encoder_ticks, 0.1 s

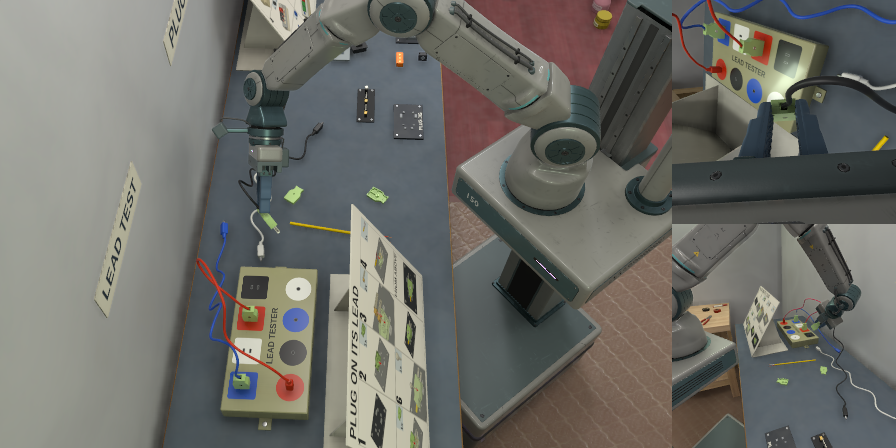R joints 48 47 -2 96 55 60 -66, 519 -296 163, 46 52 -71, -20 -72 -66, 20. Torso joints 598. Base. Camera 844 381 1238, -32 -44 -84, -80 60 -1
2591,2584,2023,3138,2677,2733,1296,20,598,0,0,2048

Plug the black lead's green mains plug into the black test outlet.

2590,2584,2042,3126,2664,2718,1216,1,598,0,0,2048
